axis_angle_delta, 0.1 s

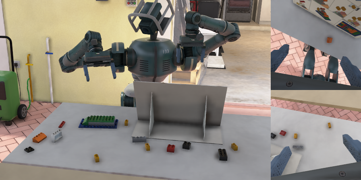R 567 -304 297, 68 17 -71, 25 -97 0, 110. L 389 138 323, -1 0 -100, 0 -100 0, 110. Base. Camera 2012 -277 737, -94 8 -33, 8 100 1

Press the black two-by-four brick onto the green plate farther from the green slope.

right position: 0.0 0.0 0.0
left position: 0.0 0.0 0.0; rotation: -0.69 -0.72 -0.02 0.1
base: 0.3 2.8 -6.6
